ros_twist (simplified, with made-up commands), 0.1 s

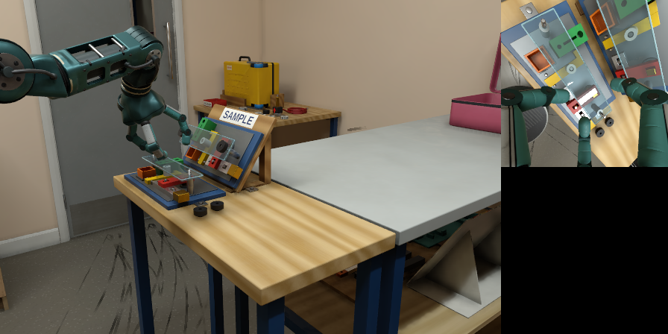R 525 171 944, 40 1 -92, 49 -85 20, 60, tips 0 -32 137, 45 26 152, -27 16 137. Base. Camera 173 -719 1192, 52 80 -29, 84 -55 -1

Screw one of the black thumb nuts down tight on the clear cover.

twist: {linear: {x: 0.000, y: 0.000, z: 0.000}, angular: {x: 0.00, y: 0.00, z: 0.00}}
gripper: {position: 0.102}
thumb: {thumb_x: 0.000, thumb_y: -0.177, thumb_z: 0.067}
index: {index_x: 0.074, index_y: 0.042, index_z: 0.001}
middle: {middle_x: -0.135, middle_y: 0.078, middle_z: 0.061}
cmd_vel: {linear: {x: 0.000, y: 0.000}, angular: {z: 0.00}}
